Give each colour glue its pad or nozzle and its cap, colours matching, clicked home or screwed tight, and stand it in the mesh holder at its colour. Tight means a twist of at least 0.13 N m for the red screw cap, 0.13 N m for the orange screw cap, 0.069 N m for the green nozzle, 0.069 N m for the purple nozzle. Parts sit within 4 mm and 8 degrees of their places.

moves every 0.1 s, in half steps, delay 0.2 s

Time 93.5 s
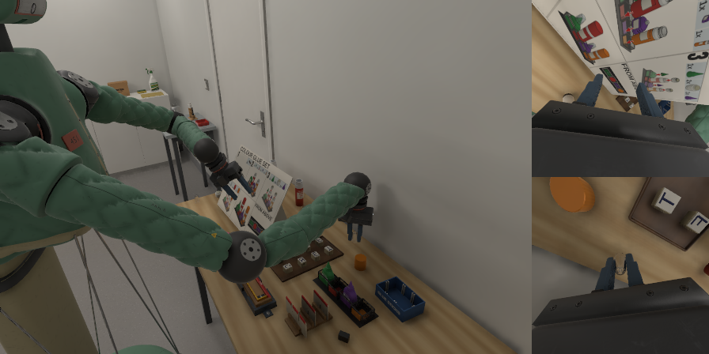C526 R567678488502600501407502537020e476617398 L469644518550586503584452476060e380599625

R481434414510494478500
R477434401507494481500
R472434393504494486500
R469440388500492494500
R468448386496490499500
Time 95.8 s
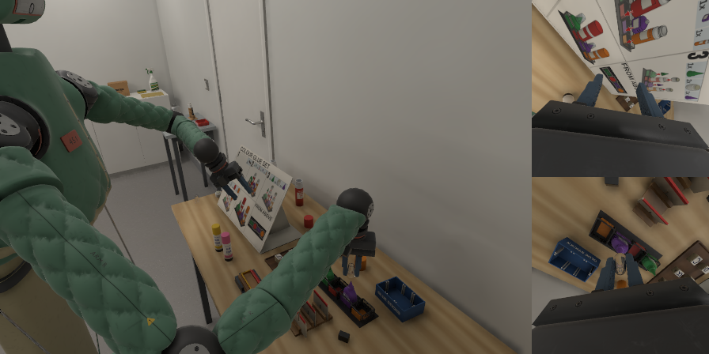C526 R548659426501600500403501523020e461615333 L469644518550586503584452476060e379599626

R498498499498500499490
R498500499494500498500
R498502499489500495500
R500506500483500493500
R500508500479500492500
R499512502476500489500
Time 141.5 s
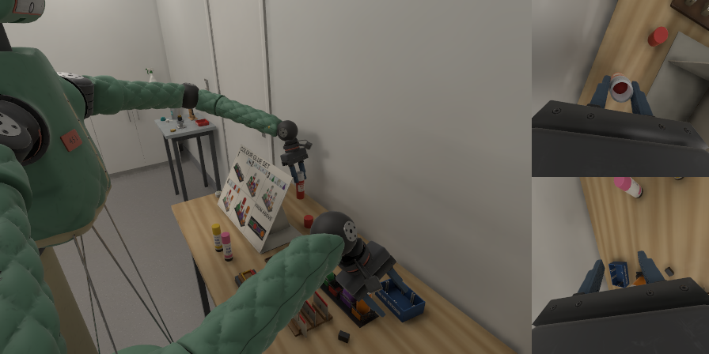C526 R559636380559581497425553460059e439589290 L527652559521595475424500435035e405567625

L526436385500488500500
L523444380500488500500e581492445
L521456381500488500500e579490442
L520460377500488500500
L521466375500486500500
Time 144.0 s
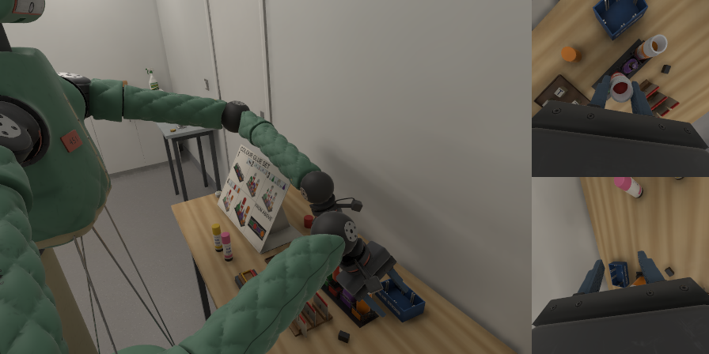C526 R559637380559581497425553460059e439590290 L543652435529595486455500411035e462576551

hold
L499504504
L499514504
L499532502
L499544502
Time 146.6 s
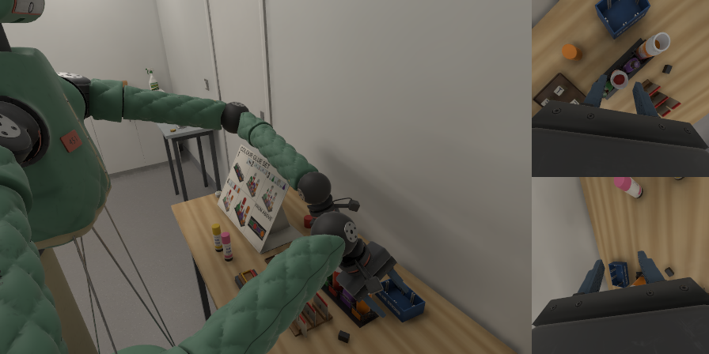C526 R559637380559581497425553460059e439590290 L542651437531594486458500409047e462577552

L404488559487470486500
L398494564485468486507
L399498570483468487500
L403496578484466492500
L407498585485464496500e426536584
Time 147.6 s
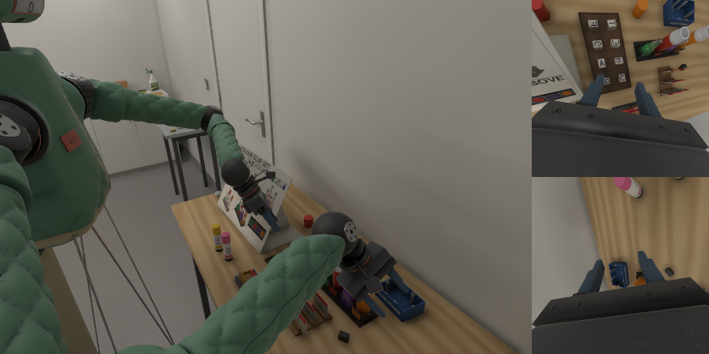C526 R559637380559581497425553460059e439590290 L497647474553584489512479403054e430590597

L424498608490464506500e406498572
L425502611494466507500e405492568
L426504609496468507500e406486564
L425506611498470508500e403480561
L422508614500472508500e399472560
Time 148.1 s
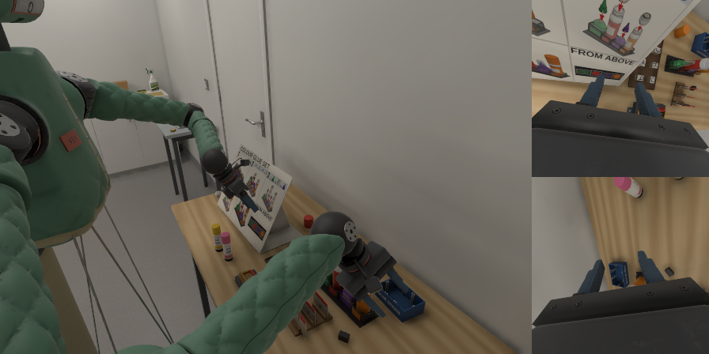C526 R559637380559581497425553460059e439590290 L475647504551586499545473415054e400589620

L425510613502474507500e401466554
L423514612504476507500e400462550
L425516613506478508500e401460544
L425514611508480510500e405456539
L425518613510480511500e404456535
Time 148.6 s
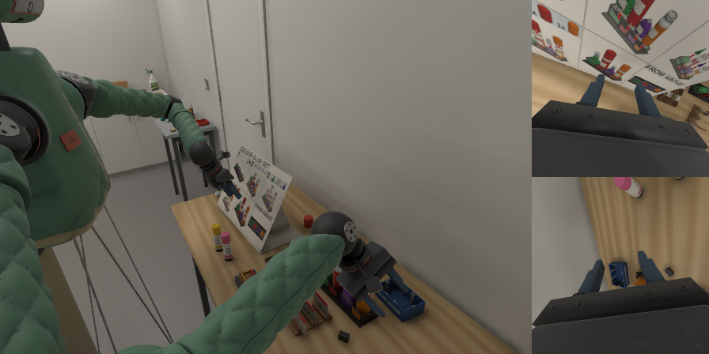C526 R559636380559581497425553460059e439590290 L458650530545589510563477426054e377583633

L428518609510482509500e408456527
L427520611510482509500e409454524
L427520613512484509500e412450520
L430524610512484509500
L429528612512484509500
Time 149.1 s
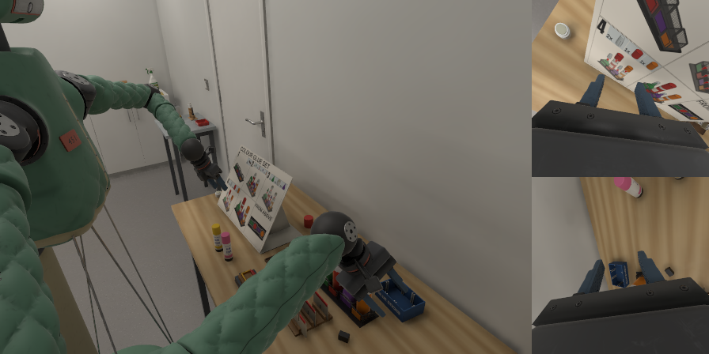C526 R559637380559581497425553460059e440590290 L438656561533591525577489437054e346567642

L438530603511486507500
L451534591511488505500
L472538567507490504500
L492544545
L504542526
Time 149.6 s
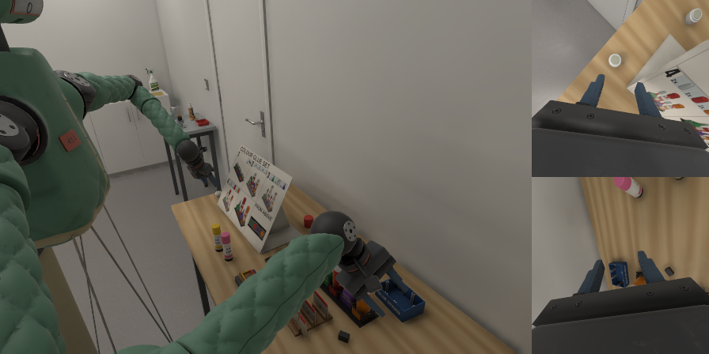C526 R559636380559581497425553460059e440590290 L424664584525590536584499446054e331559644

L507534514
L504520507
hold
hold
hold
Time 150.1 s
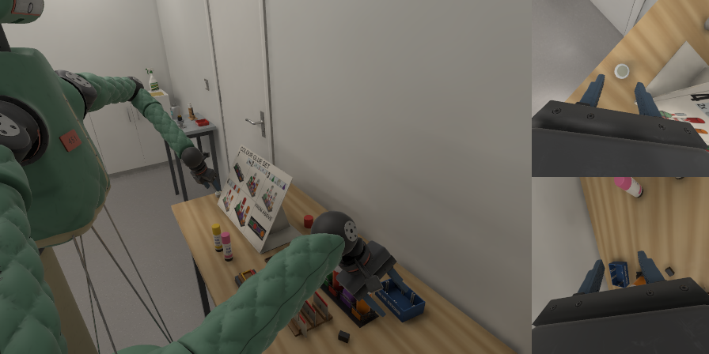C526 R559637380559581497425553460059e440590290 L425673590524590537585499447054e331561644

hold
hold
hold
L501498496
hold
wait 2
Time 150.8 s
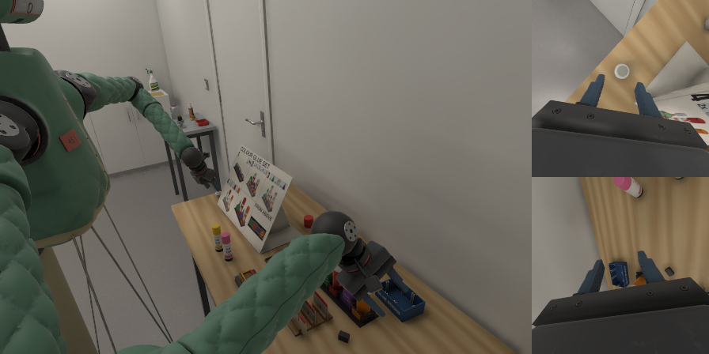C526 R559637380559581497425553460059e440590290 L426673590524590537585499447054e331561643

L503506505
L508514510
L510524515
L510530517502502501500
L510534515e525516498
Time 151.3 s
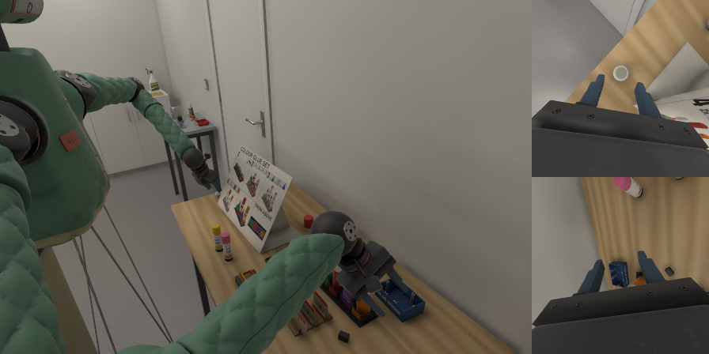C526 R559637380559581497425553460059e440590290 L427676592524590537585500447054e332562643

L509530515500500500500
L506522510
L502514507
L499504502
L500500500
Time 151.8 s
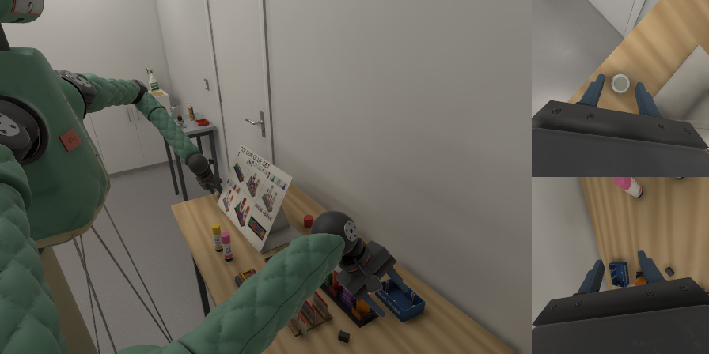C526 R559637380559581497425553460059e440590290 L429683595524590537585500447054e335565643

hold
L500498500500500500474
L498496499
hold
hold
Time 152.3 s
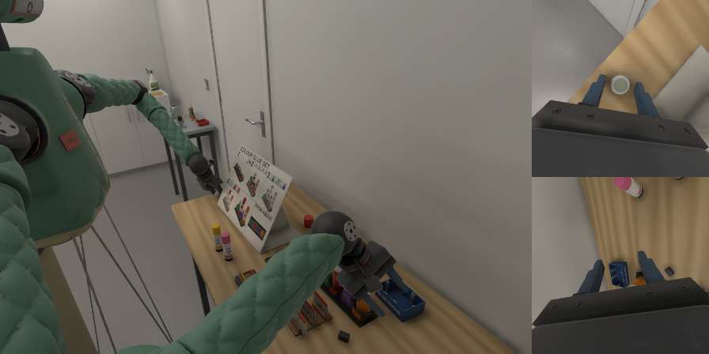C526 R559637380559581497425553460059e440590290 L430684595524590537585500447030e336565643

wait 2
L498486499
L498470499
L498442499
L499418498
L499396496
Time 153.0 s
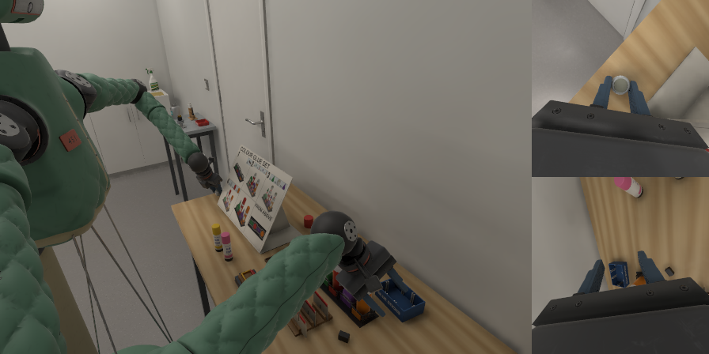C526 R559637380559581497425553460059e440590290 L429680595524590537585500447030e335564643

L503384488500502500500
L518388463500508500500
L531404436500512500500
L544428410500516500500e570524500
L553444394500520500500e592542497
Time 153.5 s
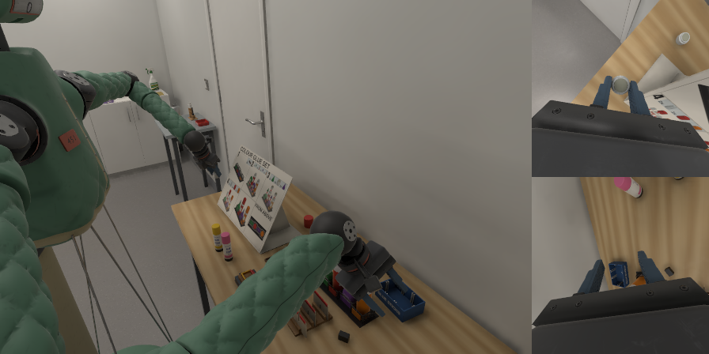C526 R559636380559581497425553460059e440590290 L433651588525590536582500443030e329555644

L559460385500524500500e614550491
L556472382500524500500
L558476383501524498500
L558480383500524500500
L562484384500524500500e634552463
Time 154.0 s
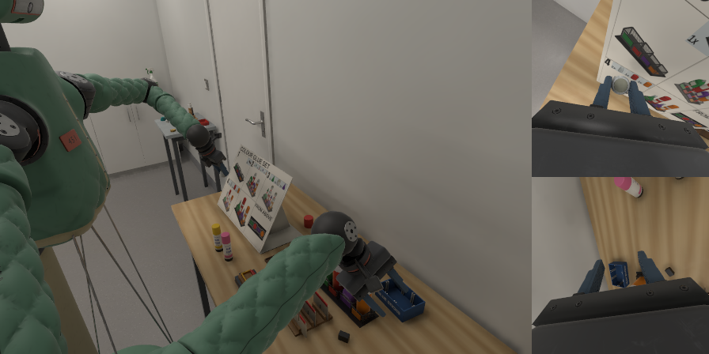C526 R559637380559581497425553460059e440590290 L448642560532590530569500428030e355567642

L565486381500526500500e638548454
L566486385500528500500e631540450
L566488389500528500500e622538445
L568490390501530498500e619530441
L568490390499530498500e612526437
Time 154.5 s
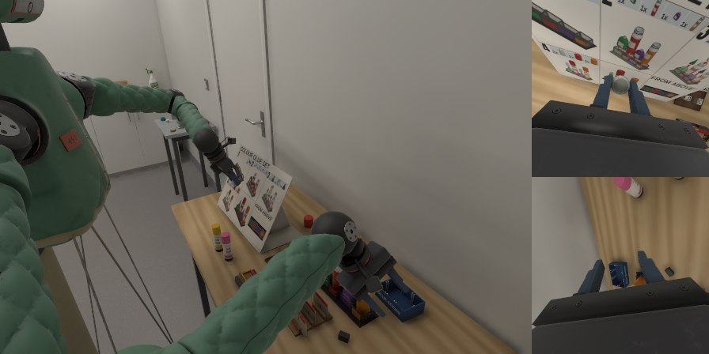C526 R559637380559581497425553460059e440590290 L463639533537590524553501415030e382576633

L571492388498532499500e612520430
L572492393500532500500e603516430
L572494393500532500500e597514429
L574494393499532498500e592510425
L574496393498530499500e589506422
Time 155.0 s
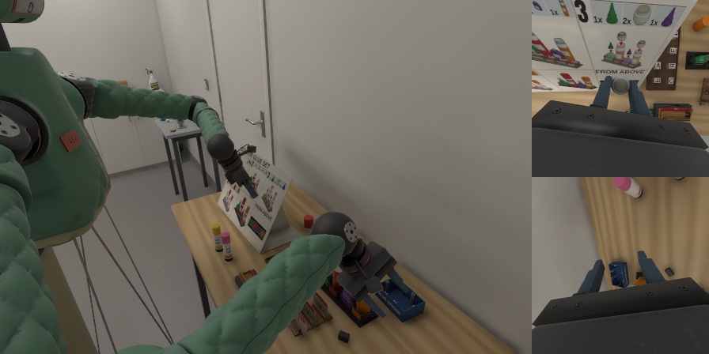C526 R559637380559581497425553460059e439590290 L484637501542590511524501403030e415583613

L574496391498530499500e588502418
L574494393500528500500
L573494397501526498500
L573494395499522498500
L575496396498522499500e570498407
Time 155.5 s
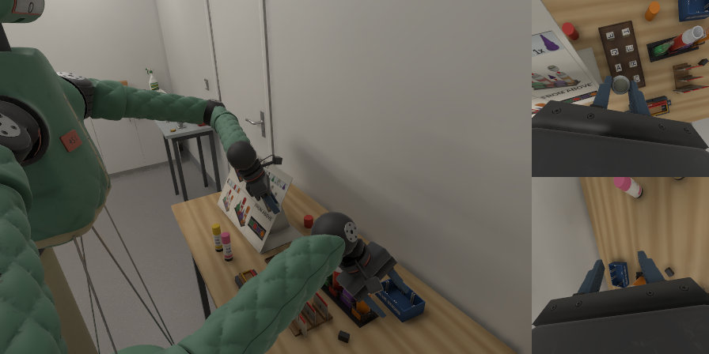C526 R559637380559581497425553460059e439590290 L504637474544590500499501400030e437583592

L575496396498520499500e567496402
L577494398499518498500e561496400
L575496398499516498500e557502395
L577496398498516499500e553500392
L576498400500514500500e550496389
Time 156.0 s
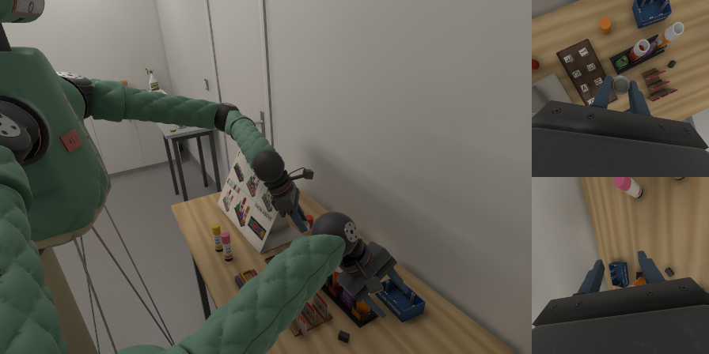C526 R559637380559581497425553460059e439590290 L522636449544590493483500401030e451583573

L577498403501514498500
L572500409499514498500
L564504422498512499500
L547508446
L534514466499504498500
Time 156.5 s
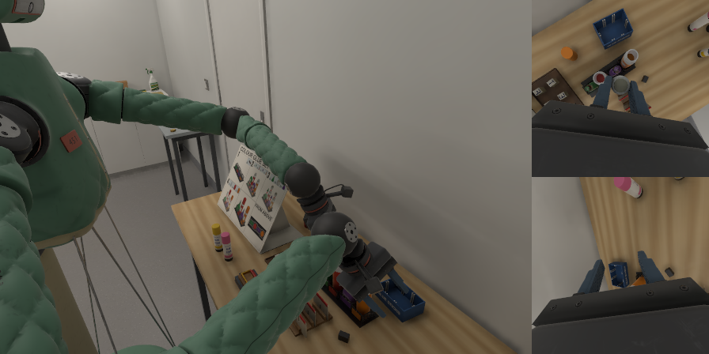C526 R559637380559581497425553460059e440590290 L541637423542590487471500404030e462581547

L521518485
L511520497
L504512499
L499504502500500500500
L498496501
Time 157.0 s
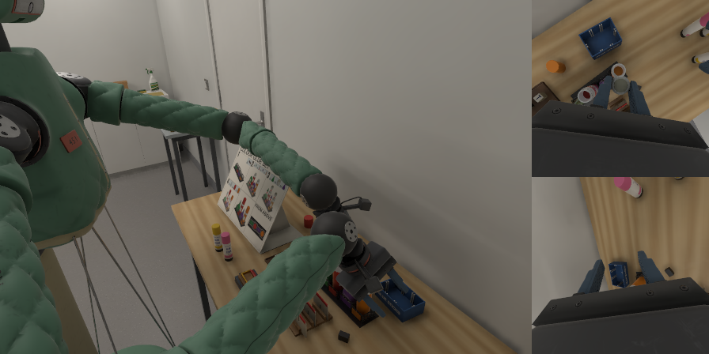C526 R559637380559581497425553460059e440590290 L549642416542590486468500405030e465583535

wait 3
L497496503
L497496505
hold
hold
L496496501
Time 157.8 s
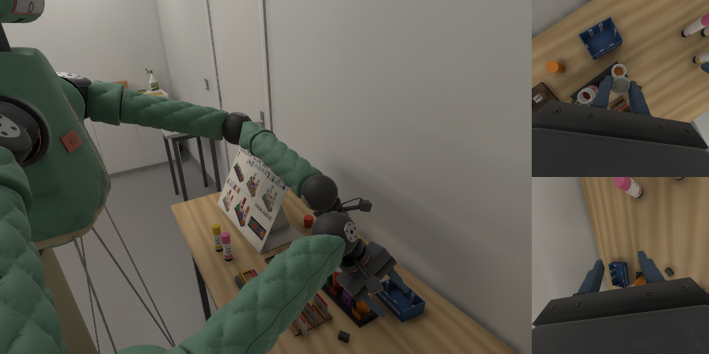C526 R559637380559581497425553460059e440590290 L549642416542590486468500405030e465583535

hold
L500498500500500500490
L504502499500500500490
L513508497500500500490
L524516494
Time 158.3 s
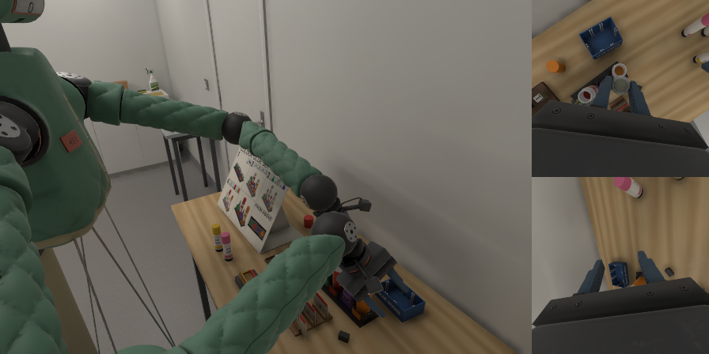C526 R559637380559581497425553460059e440590290 L549642416542590486468500405030e465583535

L529524491
L522528494
L513528497
L504524501
L499520502
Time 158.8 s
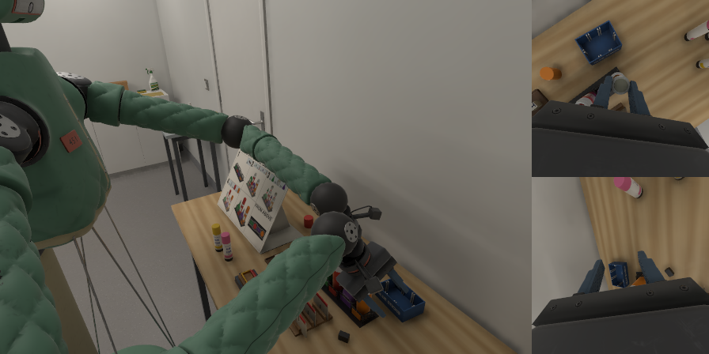C526 R559637380559581497425553460059e440590290 L555648414541590486468500405029e465585530

L498512501
L498506501
hold
L496498501
hold
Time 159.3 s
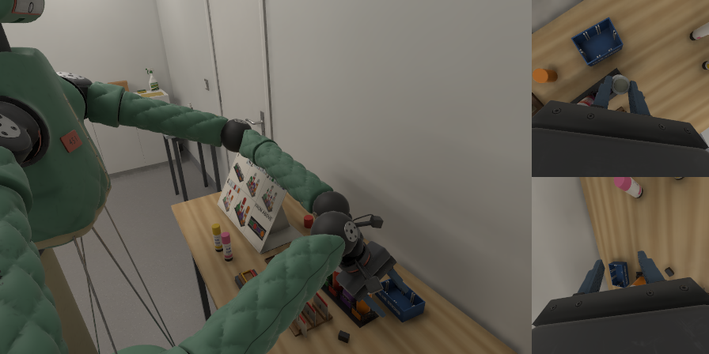C526 R559637380559581497425553460059e440590290 L556653414542590486468500405029e464587528

hold
L498498501
L498502501
L498506501
L498508501
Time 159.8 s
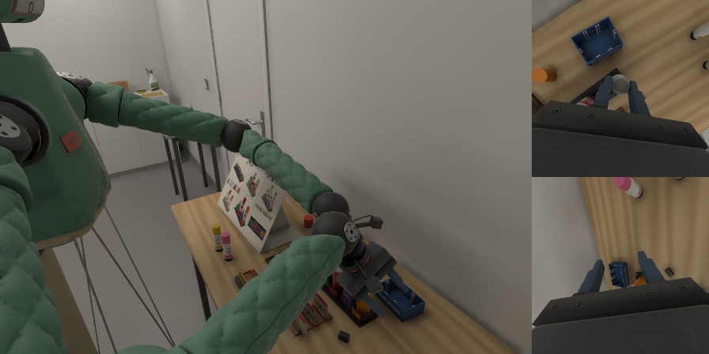C526 R559637380559581497425553460059e440590290 L556654414542590486468500405029e464587528

L498510501
L498514501
L498520501
L497524503
L498526501
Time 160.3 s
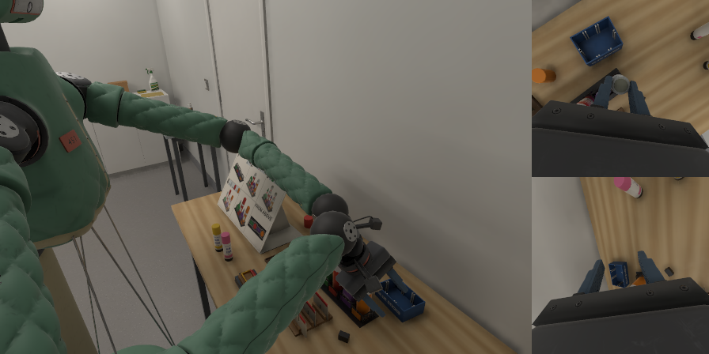C526 R559636380559581497425553460059e440590290 L556654414543589486468500405029e464588528

L497530503
L497536503
L499498502499500502500
hold
hold
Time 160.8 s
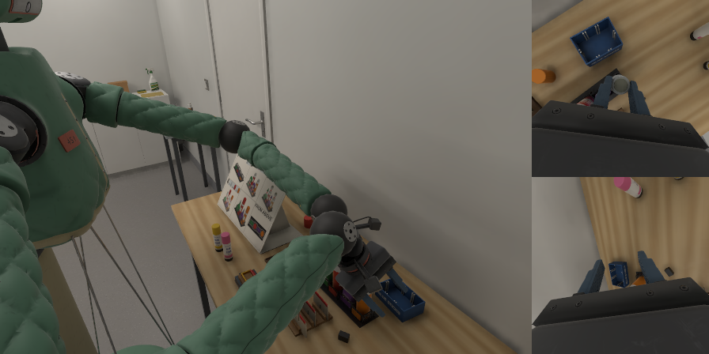C526 R559636380559581497425553460059e440590290 L556654414544589485468500405029e464589528

hold
L493498502
hold
L493498502
L493498502501500502500
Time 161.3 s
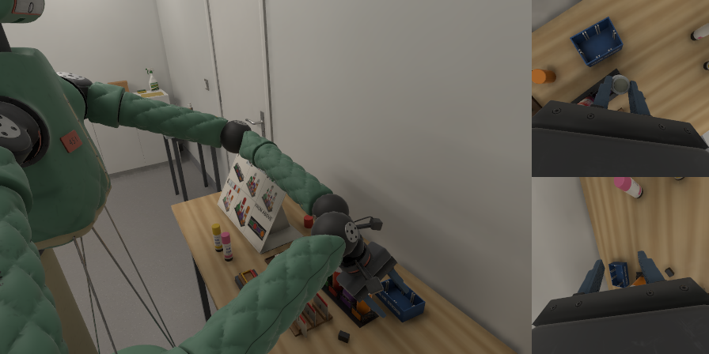C526 R559637380559581497425553460059e440590290 L556654414543589486468500405029e464588529

L493498502501500502513
hold
hold
hold
hold
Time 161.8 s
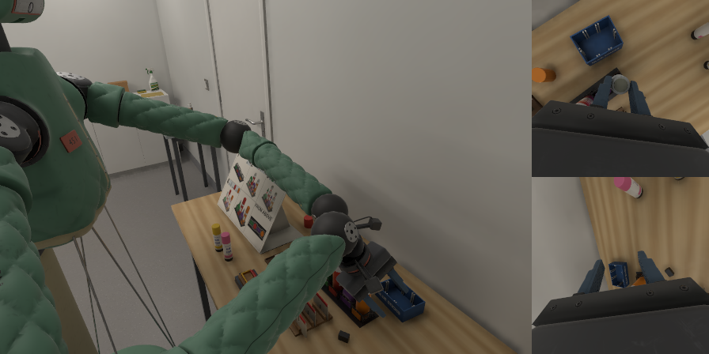C526 R559637380559581497425553460059e440590290 L555655414542590486468500405042e464588529

hold
L498490501
L498478501
L498460501
L497438503
L497426510
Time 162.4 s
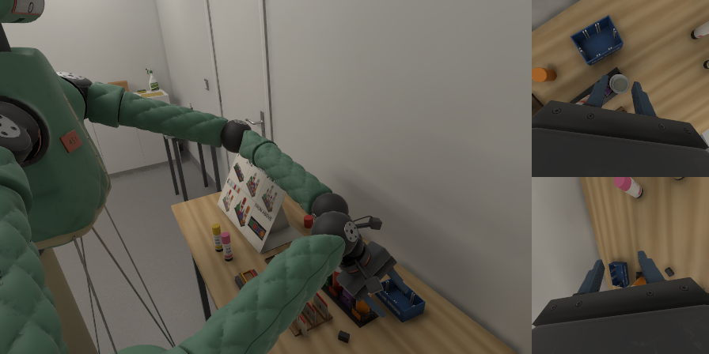C526 R559637380559581497425553460059e440590290 L555653414542590486468500405042e464587529

L498430522
L496446547501502498500
L496460584501504498500
L498472617503506497500
L496484631503506497500
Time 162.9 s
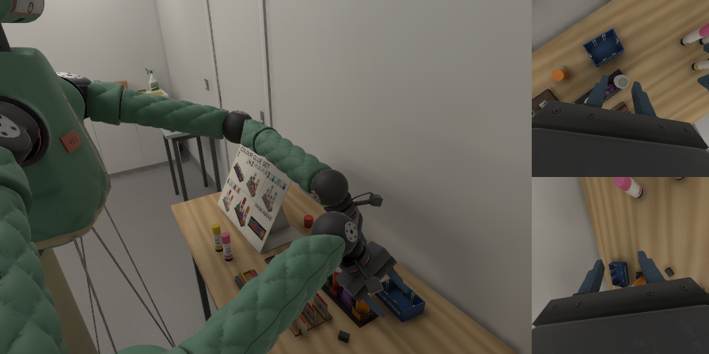C526 R559637380559581497425553460059e440590290 L555638419542590486467501405042e465580535

L494492631503506497500
L496498633503506497500
L493502635503506497512e461494591
L490504634502506499500e458492588
L485504637502506499500
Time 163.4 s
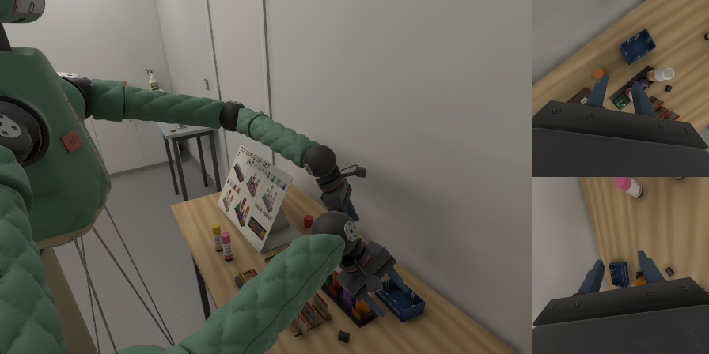C526 R559637380559581497425553460059e439590290 L555635451545588486463504407042e457578563

L480506631504508499500
L474508636504508499500
L470508631504510499500e442492580
L466508630504510499500e441490575
L461508630506510500500e437490572
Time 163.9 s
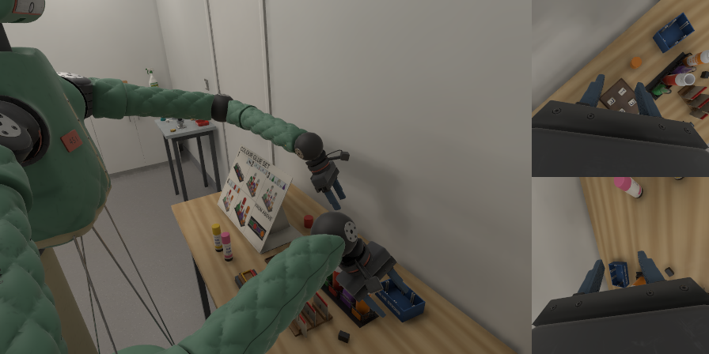C526 R559637380559581497425553460059e439590290 L550637489545588486456508410054e439575593

L456510627506510500500e432494571
L454510626506510500500e431492567
L450512627504510501500e427488565
L446512624506510502500
L443512623506512502500
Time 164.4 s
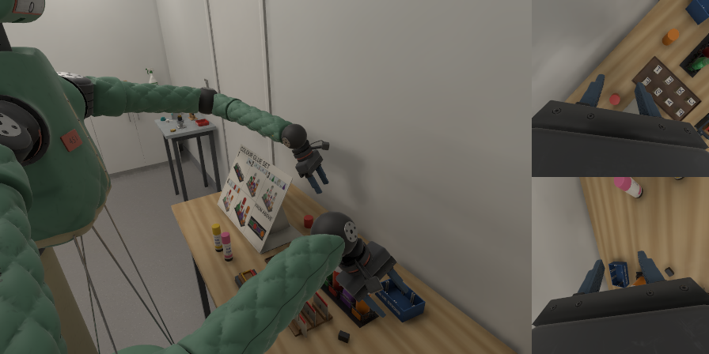C526 R559637380559581497425553460059e439590290 L541640518545588486449512415054e423572610

L440514625506512502500
L440516625503512503500e421486549
L439516620503512503500e424484544
L437518620503514503500e423486540
L432522616501514502500e422492535
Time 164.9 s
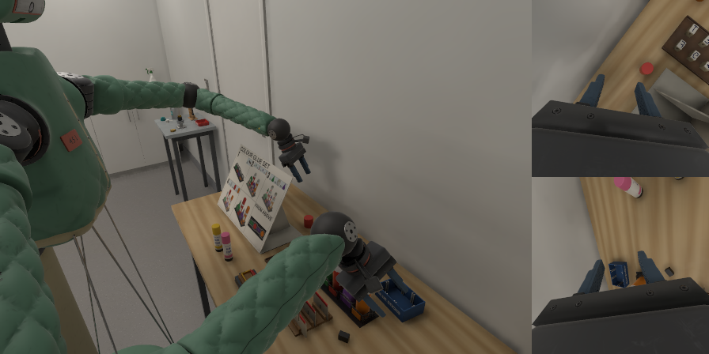C526 R559637380559581497425553460059e439590290 L527644550542590486440515421054e401568627

L433522613499514504500e423490531
L429526612497514503500e424492528
L426526607495516503500
R498498499 L424530600493516504500
L419536596490518506500
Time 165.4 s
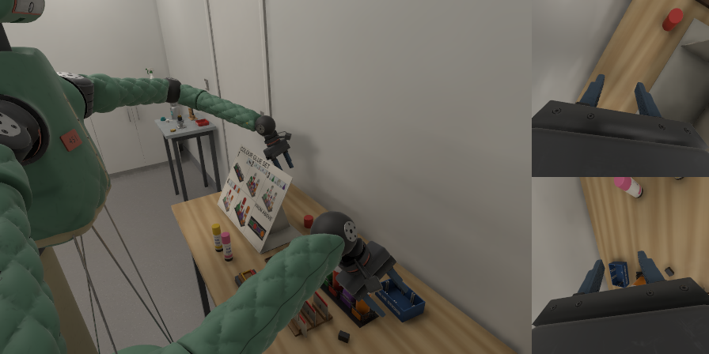C526 R559637380559581497425553460059e439590290 L510650580537591481431514429054e377563637

L419538588486518505500
L422540575484518504500
L431542567486516505500
L448542546489512503500
L472542520493508502500
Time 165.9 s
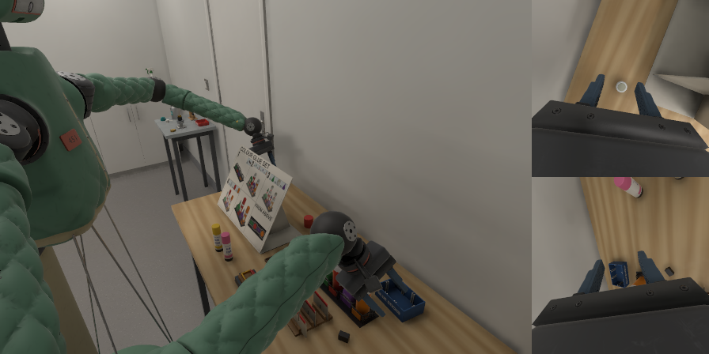C526 R559637380559581497425553460059e439590290 L490659604530589467420504440054e357562642

L490538499
L503532488500502500500
L506522487e529514493
hold
hold
